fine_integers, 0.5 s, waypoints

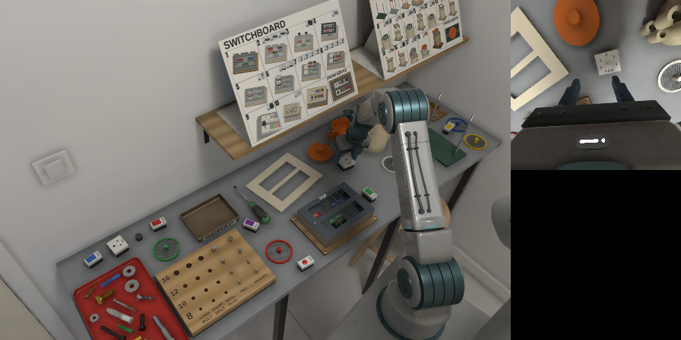R 526 -388 83, 17 -6 -98, -45 -89 -2, 60. Base. Camera 13 599 1182, 47 -48 -74, -72 -70 0
52608,-38758,8296,30238,-7298,2738,6023,0,0,0

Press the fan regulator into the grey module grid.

53796,-42466,6617,30499,-4990,3295,6023,0,-2,-1
